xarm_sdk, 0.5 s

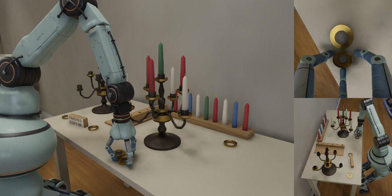R 52 -441 735, 0 0 -100, 47 -88 0, 61, tips 0 -37 147, 35 21 147, -33 19 147. Base. Camera -542 -919 1172, 82 51 -26, 52 -85 -3
arm.set_servo_cartesian([51.8, -440.7, 735.3, 180.0, 0.2, 27.8])
arm.set_gripper_position(364)
arm.move_thumb(0.0, -36.6, 147.0)
arm.move_index(34.7, 20.9, 146.9)
arm.move_middle(-33.1, 19.1, 146.7)
base.move(0.0, 0.0, 0.0)

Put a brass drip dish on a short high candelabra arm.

arm.set_servo_cartesian([51.3, -440.4, 733.8, 180.2, 0.4, 27.8])
arm.set_gripper_position(309)
arm.move_thumb(0.0, -33.0, 146.0)
arm.move_index(29.2, 16.7, 146.7)
arm.move_middle(-31.2, 17.9, 145.8)
